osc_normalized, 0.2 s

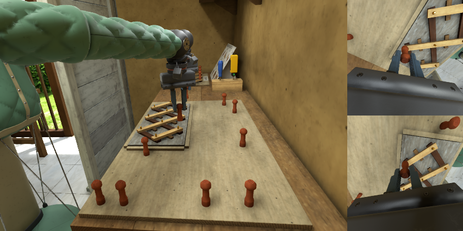R 809 94 141, 0 0 -100, -89 -45 0, 23. L 784 351 141, 1 0 -100, -89 -45 -1, 23. Camera 969 -577 387, -24 89 -37, 97 24 -7

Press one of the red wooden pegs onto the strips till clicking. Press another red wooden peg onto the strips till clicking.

[-0.066, 0.060, 0.001, -0.004, -0.006, 0.070, 0.99, -0.083, 0.026, 0.004, 0.005, 0.002, 0.060, 1.00]
